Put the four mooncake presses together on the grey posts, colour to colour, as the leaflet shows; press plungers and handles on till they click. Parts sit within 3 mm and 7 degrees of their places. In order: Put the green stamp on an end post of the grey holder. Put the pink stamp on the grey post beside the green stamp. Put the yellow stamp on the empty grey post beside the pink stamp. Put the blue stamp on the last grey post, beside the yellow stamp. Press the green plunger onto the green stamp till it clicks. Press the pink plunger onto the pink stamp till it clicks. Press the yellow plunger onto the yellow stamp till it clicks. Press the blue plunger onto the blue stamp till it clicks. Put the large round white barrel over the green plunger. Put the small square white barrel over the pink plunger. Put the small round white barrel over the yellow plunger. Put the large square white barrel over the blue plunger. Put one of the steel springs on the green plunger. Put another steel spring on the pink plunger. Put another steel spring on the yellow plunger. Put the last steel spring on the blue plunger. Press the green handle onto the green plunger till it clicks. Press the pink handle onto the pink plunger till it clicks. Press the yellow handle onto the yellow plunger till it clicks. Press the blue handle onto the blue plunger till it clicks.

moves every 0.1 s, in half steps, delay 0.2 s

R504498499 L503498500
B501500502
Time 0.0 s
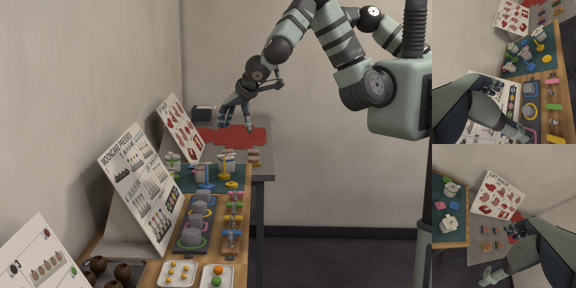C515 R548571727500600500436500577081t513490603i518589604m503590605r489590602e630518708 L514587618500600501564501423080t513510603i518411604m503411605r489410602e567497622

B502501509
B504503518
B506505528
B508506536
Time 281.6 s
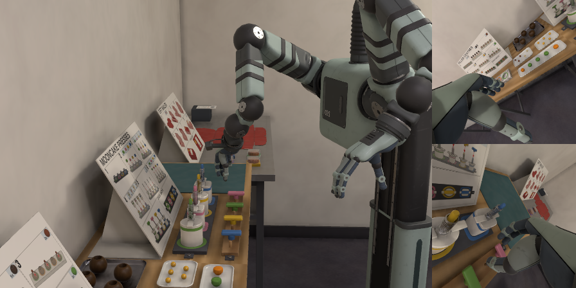C515 R505632632499600499480501598033t513516605i520562605m506562605r492534556e523532638 L567588490499600500597500524080t513510603i518411604m503411605r489410602e586497539

R526540481500528500500
R520532486500522500500
R515522493500516500500
R509514498500510500500
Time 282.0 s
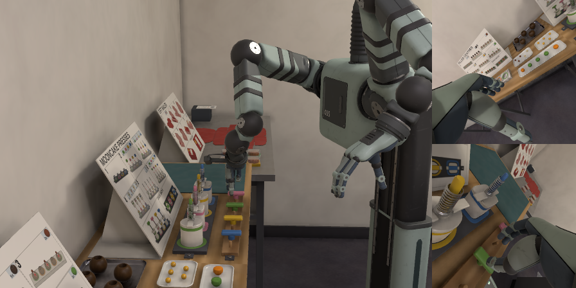C515 R510641628499600500503501600033t513516605i520562605m506562605r492534556e522542633 L567588490499600500597500524080t513510603i518411604m503411605r489410602e586497539

R506506501
hold
hold
R501512502
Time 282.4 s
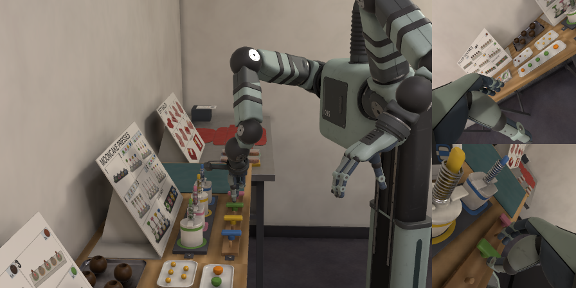C515 R512644627499600500509500600033t513516605i520562605m506562605r492534556e521544633 L567587490499600500597500524080t513510603i518411604m503411605r489410602e586497539

R500526503
R500530503497500500500
R500522503
R503512503
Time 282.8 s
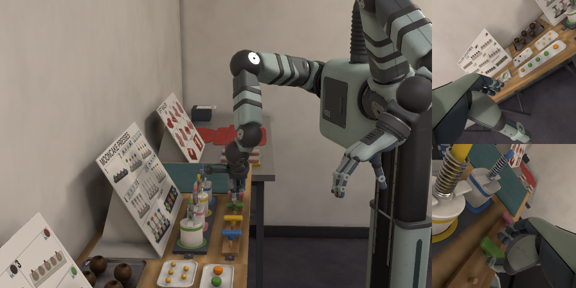C515 R511649627499600499509501600033t513516605i520562605m506562605r492534556e521547632 L567588490499600500597500524080t513510603i518411604m503411605r489410602e586497539

hold
hold
Rt500503500i500498500m500499500
Rt500506500i500495500m500496500
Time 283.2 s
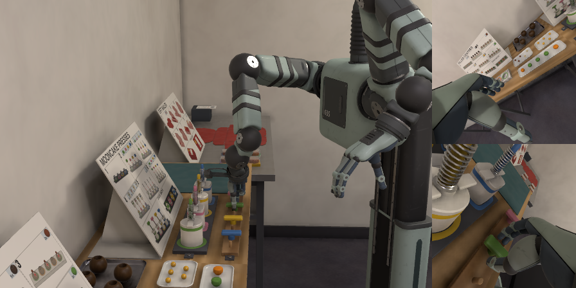C515 R511650627499600499509501600033t513516605i520562605m506562605r492534556e521548632 L567588490499600500597500524080t513510603i518411604m503411605r489410602e586497539

hold
Rt500505500i500495500m500496500
Rt500505500i500495500m500496500
Rt500504500i500495500m500496500
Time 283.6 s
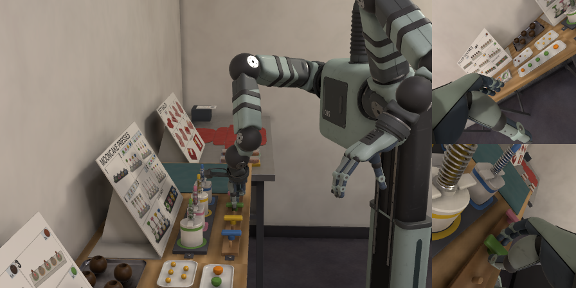C515 R511650627499600499509501600023t513522605i520557605m506558605r492534556e521548632 L567588490499600500597500524080t513510603i518411604m503411605r489410602e586497539

Rt500505500i500495500m500496500
Rt500500499i500500499m500495500
Rt500504499i500498500m500499500
Rt501511497i499495499m499497499r500500498
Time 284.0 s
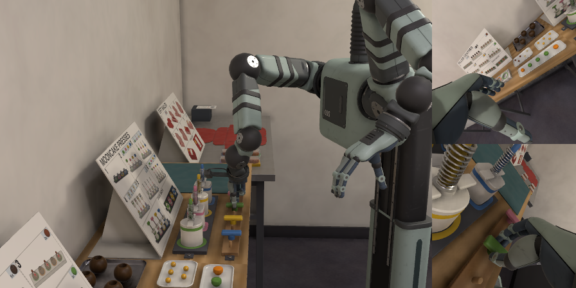C515 R511650627499600499509501600017t513524605i520554606m506554605r492534556e521548632 L567588490499600500597500524080t513510603i518411604m503411605r489410602e586497539

Rt502518495i499492498m499495497
Rt502518494i498491497m499493497r500500497
R501496502t502518494i498490497m500492497
R501482502500498500500r500500498
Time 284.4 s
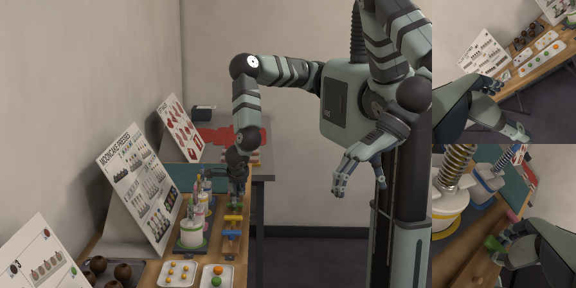C515 R511650627499600499509501600015t513526604i520553606m505554605r492534553e521548632 L567588490499600500597500524080t513510603i518411604m503411605r489410602e586497539

R499464498500496500500t501517494r500500498
R495448491500490500500r500500498
R489442483500482500500
R484444471500474500500r500500498
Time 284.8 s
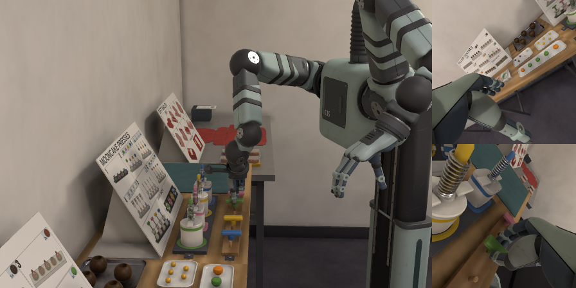C515 R511644626499600499506501600015t512526604i519553606m506554605r492534551e522543632 L567588490500600500597500524080t513510603i518411604m503411605r489410602e586497539

R480450462500468500500
R475454456500462500500
R475456456500460500500r500501498
R473456455500460500500e523484481
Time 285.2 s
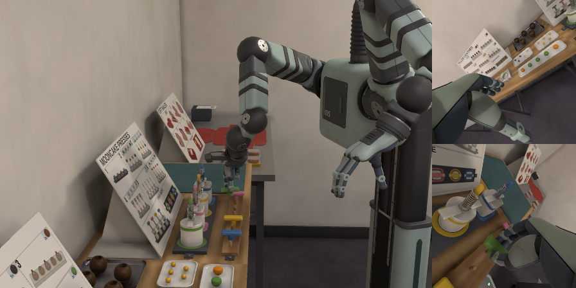C515 R506633618500600499483501599015t512526604i519553606m506554605r492534549e528535628 L567588490499600500597500524080t513510603i518411604m503411605r489410602e586497539

R473458455500460500500e512494490
R473460455498460501500e506498495
R473460455498460501500r499501499e503498497
R475462456500462503500e500502497
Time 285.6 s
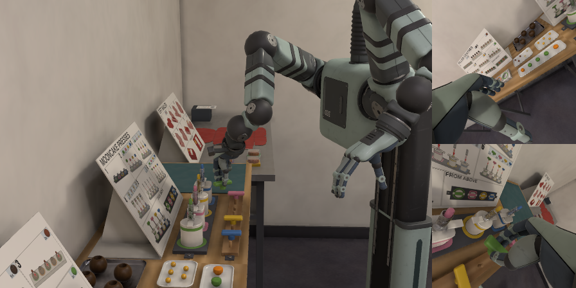C515 R501624608500600499456501590015t512526604i519553606m506554605r492535547e532532625 L567588490500600500597500524080t513510603i518411604m503411605r489410602e586497539

R476464455501460502500e503500495
R476468455500460500500e502502496
R473468455500460500500e503500497
R475474456498460501500e500502497
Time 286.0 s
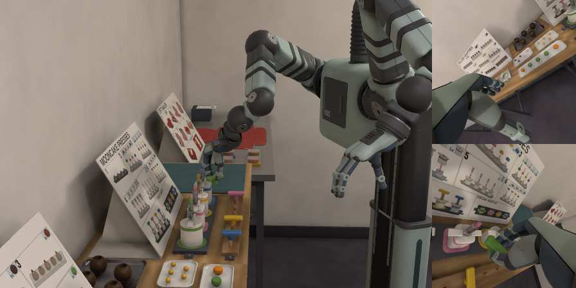C515 R495617598500600499432500574015t512526604i519553606m506554605r491536546e532532625 L567588490499600500597500524080t513510603i518411604m503411605r489410602e586497539

R476478455498460501500e500502497
R475484456500460500500e502504496
R475486456500462500500e503502495
R475488453498460501500e500504497
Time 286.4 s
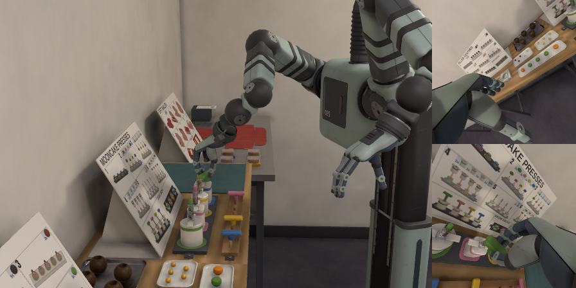C515 R490612588500600499414500552015t512526604i519553606m506554605r491536546e532532625 L567588490499600500597500524080t513510603i518411604m503411605r489410602e586497539

R476490455498462501500e498504501
R477494459498464501500e497508500
R478496464498466501500e494510499
R483508473500472500500e492516499
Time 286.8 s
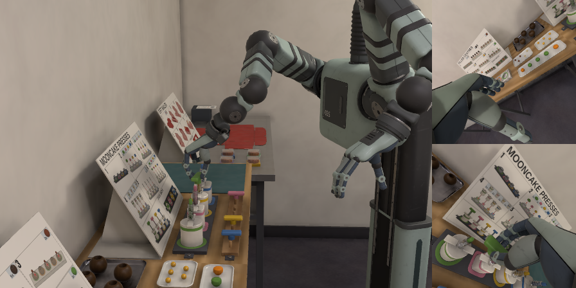C515 R484610578500600499404500526015t512526604i519553606m506554605r491536546e532532625 L567588490499600500597500524080t513510603i518411604m503411605r489410602e586497539

R488520479500480500500
R493528485500486500500
R496526493498492501500
R500516500
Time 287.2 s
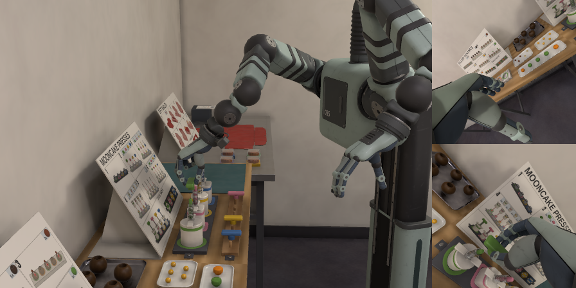C515 R481614573500600500401500510015t512526604i519553606m506554605r491536546e531536624 L567588490499600500597500524080t513510603i518411604m503411605r489410602e586497539

hold
hold
hold
hold
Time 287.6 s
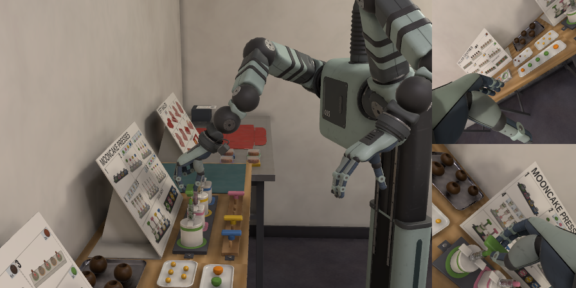C515 R481616573499600499400499509015t512526604i519553606m506554605r491536546e530537624 L567588490499600500597500524080t513510603i518411604m503411605r489410602e586497539

hold
hold
R501498504
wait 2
Rt502516495m499491496
hold
R503502503499500498500t503523491i499486495m499488495
R504508505497504497500t503526489m499488494
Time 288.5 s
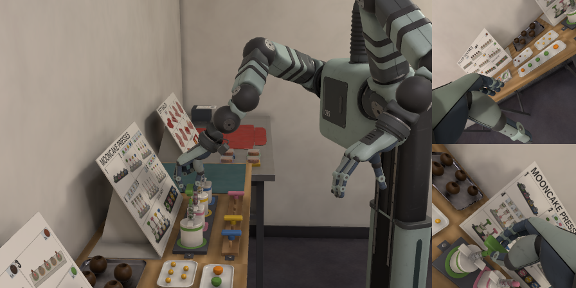C515 R481616573499600499400499509015t512526605i519553606m505554605r491536546e530537624 L567588490499600500597500524080t513510603i518411604m503411605r489410602e586497539

R504512505496506498500i498485494
R502512506m500488494
R501512504i497486495
R503514503t503527489m500488495
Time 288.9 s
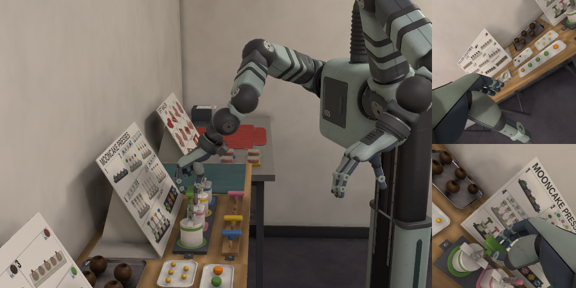C515 R481618573501600497401501512014t512526605i520552605m505553604r491536546e530538624 L567588490499600500597500524080t513510603i518411604m503411605r489410602e586497539

R504516502
R503516503
R501516502
R503518503
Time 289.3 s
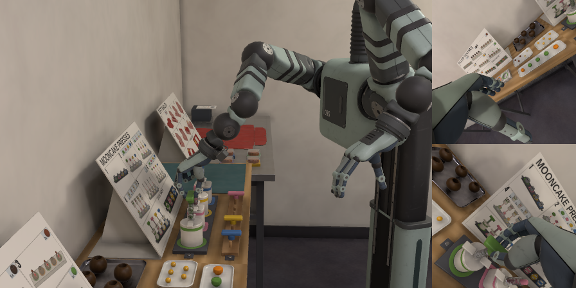C515 R481622573500600497401501512014t512526605i520553605m505553605r491536546e529540624 L567588490499600500597500524080t513510603i518411604m503411605r489410602e586497539

R503524503
R503528503
R503528503
R503526503
